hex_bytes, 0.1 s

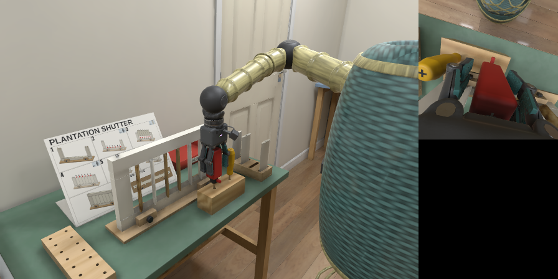R 20 461 872, 2 100 1, -69 2 -73, 66. Base. Camera 623, 0 39 92, 100 0 0

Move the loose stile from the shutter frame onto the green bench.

7FE7F670880080080069C800800800
